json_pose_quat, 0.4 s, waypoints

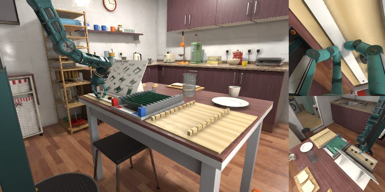R 395 109 26, 1 1 -100, 56 -83 0, 9, tips 0 -5 152, 23 13 151, -6 4 152. Base. Camera -55 -935 322, 61 75 -26, 77 -64 -2
{"arm": {"position": [0.395, 0.109, 0.026], "rotation": [0.001, -0.957, -0.291, -0.006], "gripper": 0.009, "thumb": [0.000, -0.005, 0.152], "index": [0.023, 0.013, 0.151], "middle": [-0.006, 0.004, 0.152]}, "base": [0.000, 0.000, 0.000]}

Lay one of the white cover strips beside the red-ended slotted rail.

{"arm": {"position": [0.393, 0.105, 0.083], "rotation": [0.000, -0.959, -0.282, -0.003], "gripper": 0.000, "thumb": [0.000, 0.011, 0.141], "index": [0.003, 0.001, 0.141], "middle": [0.014, -0.008, 0.137]}}
